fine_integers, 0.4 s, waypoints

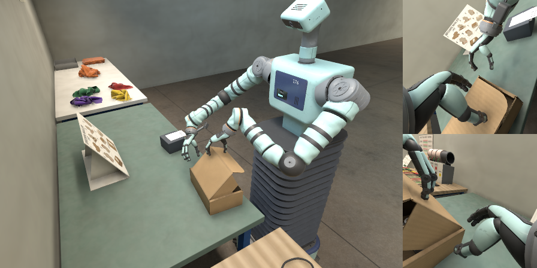R 483 -156 901, -10 54 -83, 91 39 15, 54, tips 12 6 104, 18 73 105, 4 73 105. L 398 -66 958, 0 0 -100, -96 30 0, 60, tips 13 -3 104, 17 -75 106, 3 -75 105. Base. Camera 807 742 1576, -33 -80 -50, -91 40 -4
48255,-15594,90055,-14274,-22744,-5994,5424,1229,601,10427,1786,7289,10537,350,7283,10495,39765,-6589,95846,18638,-25277,11,6010,1273,-254,10428,1716,-7542,10559,298,-7507,10512,0,0,0

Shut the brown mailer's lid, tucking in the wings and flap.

50523,-14327,86813,-13751,-21862,-4511,5486,1254,618,10422,1726,7250,10467,354,7329,10497,39810,-6548,95642,18735,-25397,315,5894,1296,-274,10433,1813,-7455,10556,302,-7527,10514,0,10,0
